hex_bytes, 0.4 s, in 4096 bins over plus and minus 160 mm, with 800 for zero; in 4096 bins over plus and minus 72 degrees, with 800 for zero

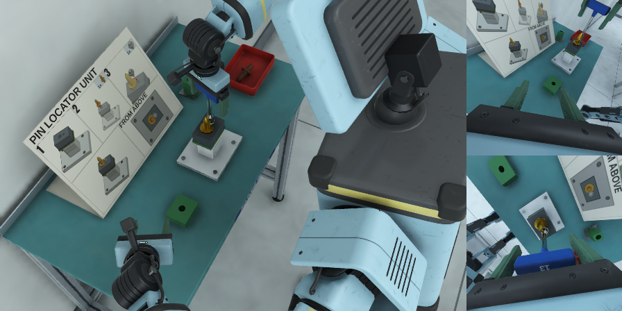R -63 953 777, 1 100 1, -71 0 70, 95. L -185 992 450, -4 57 82, 100 0 5, 60. Base. Camera 2023, 0 84 54, 100 0 0

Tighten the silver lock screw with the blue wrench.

7FF7FF7FC7FB8062B1235800800800800800800755800800800
